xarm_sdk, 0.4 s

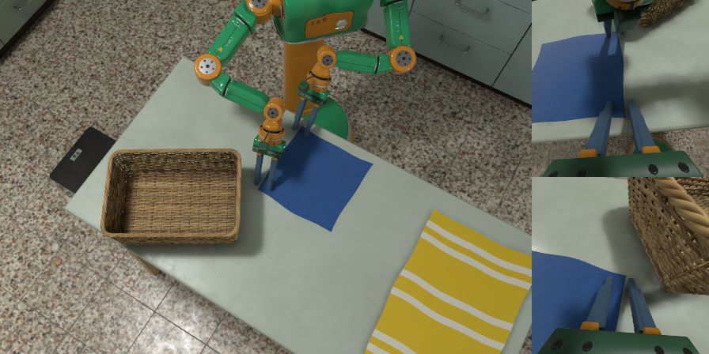R 460 -272 816, 53 -29 -80, -56 -82 -7, 27. L 321 -125 816, 47 -42 -77, -72 -69 -6, 27. Camera 1056 -362 2274, -39 6 -92, 23 97 -3
right.set_servo_cartesian([460.1, -272.1, 815.8, -174.9, -36.8, -37.4])
right.set_gripper_position(284)
left.set_servo_cartesian([320.5, -125.4, 815.7, -175.6, -39.0, -48.9])
left.set_gripper_position(290)

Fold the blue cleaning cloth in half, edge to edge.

right.set_servo_cartesian([458.0, -273.2, 811.6, -174.2, -36.0, -37.7])
right.set_gripper_position(221)
left.set_servo_cartesian([319.2, -127.7, 812.5, -175.0, -38.9, -48.9])
left.set_gripper_position(223)
